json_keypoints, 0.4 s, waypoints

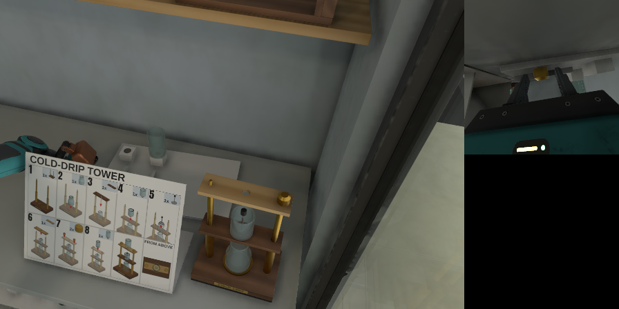R 716 29 811, 31 -76 -57, 93 37 0, 52. Camera 96 -566 1691, 70 19 -69, 31 -95 5
{"arm": {"points": [679.2, 120.8, 879.5, 682.4, 16.0, 811.0, 749.2, 43.0, 810.8]}}

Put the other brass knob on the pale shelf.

{"arm": {"points": [679.3, 120.6, 879.7, 698.2, 22.1, 811.1, 733.6, 36.3, 811.0]}}
